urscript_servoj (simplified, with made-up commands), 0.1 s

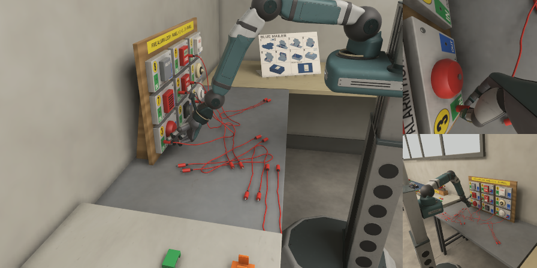R joints -26 71 85 -15 159, 676 292 882, 75 60 -28, -7 -35 -93, 0, tips 15 36 124, 16 59 126, 6 45 63. Torso joints 796. Base. Camera 155 1236 1442, 34 -83 -45, -93 -36 -4
servoj([-0.4457, 1.2418, 1.4909, -0.2608, 2.7725])
rq_move(254)
set_thumb([0.015, 0.036, 0.124])
set_index([0.016, 0.059, 0.126])
set_middle([0.006, 0.045, 0.063])
set_torso([0.796])
set_base([0.000, 0.000, 0.0000])

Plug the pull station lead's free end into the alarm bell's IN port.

servoj([-0.4394, 1.2411, 1.4778, -0.2362, 2.6889])
rq_move(255)
set_thumb([0.017, 0.048, 0.120])
set_index([0.018, 0.045, 0.121])
set_base([0.000, 0.000, 0.0002])
